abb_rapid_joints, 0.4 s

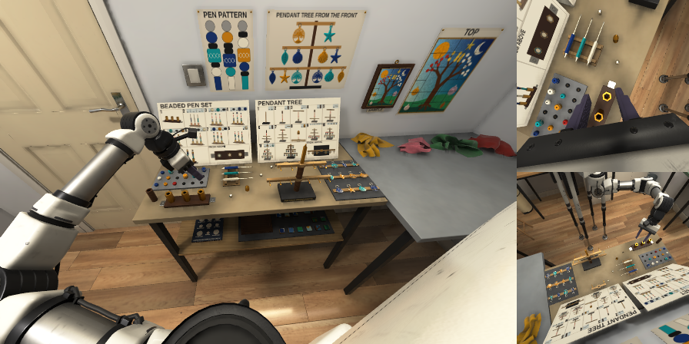R joints -55 90 71 102 74 88 28, 748 -39 147, 9 -40 -91, -97 -23 0, 44. Torso joints 523. Base. Camera 246 -37 543, 68 -33 -66, -44 -90 0
MoveAbsJ [-55.3,89.5,70.8,102.2,74.5,87.7,27.7], vmax, fine, tool0;
g_MoveTo 44.3;
Set_torso [523.1];
Set_base [0.0,0.0,0.0];

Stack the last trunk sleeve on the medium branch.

MoveAbsJ [-60.6,88.6,73.6,94.7,78.2,87.7,31.0], vmax, fine, tool0;
